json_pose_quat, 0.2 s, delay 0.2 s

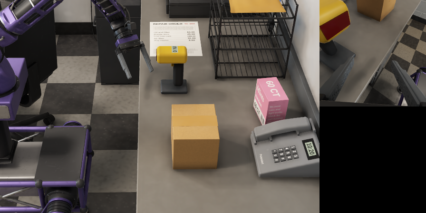R 515 114 83, 38 -69 -61, -87 -49 1, 80. Camera 560 -1488 1220, 1 78 -63, 100 -2 0
{"arm": {"position": [0.515, 0.114, 0.083], "rotation": [0.228, 0.775, -0.453, 0.377], "gripper": 0.080}}

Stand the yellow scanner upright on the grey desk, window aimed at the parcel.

{"arm": {"position": [0.582, 0.180, 0.098], "rotation": [0.215, 0.781, -0.388, 0.439]}}
